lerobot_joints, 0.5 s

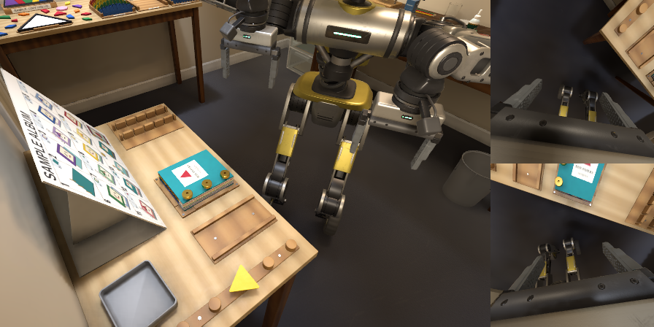R joints 125 53 -100 117 -63 97 -116, 352 -197 238, 0 0 -100, 0 -100 0, 110. L joints 103 35 -88 92 -78 99 -121, 463 143 197, 0 0 -100, 0 -100 0, 110. Torso joints 321. Base. Camera 972 19 582, -68 -23 -70, -36 93 4
{"right_j1.pos": 124.8, "right_j2.pos": 52.7, "right_j3.pos": -99.6, "right_j4.pos": 117.3, "right_j5.pos": -63.1, "right_j6.pos": 96.7, "right_j7.pos": -115.6, "right_grip.pos": 100, "left_j1.pos": 103.4, "left_j2.pos": 34.7, "left_j3.pos": -87.8, "left_j4.pos": 92.4, "left_j5.pos": -78.5, "left_j6.pos": 99.2, "left_j7.pos": -121.2, "left_grip.pos": 100, "t1.pos": 321.4, "forward.pos": 0.0, "left.pos": 0.0, "turn_left.pos": 0.0}

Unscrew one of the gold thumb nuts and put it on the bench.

{"right_j1.pos": 124.8, "right_j2.pos": 52.9, "right_j3.pos": -99.6, "right_j4.pos": 117.4, "right_j5.pos": -63.1, "right_j6.pos": 96.7, "right_j7.pos": -115.6, "right_grip.pos": 100, "left_j1.pos": 103.4, "left_j2.pos": 34.5, "left_j3.pos": -87.9, "left_j4.pos": 92.3, "left_j5.pos": -78.5, "left_j6.pos": 99.2, "left_j7.pos": -121.0, "left_grip.pos": 100, "t1.pos": 321.4, "forward.pos": 0.0, "left.pos": 0.0, "turn_left.pos": 9.9}
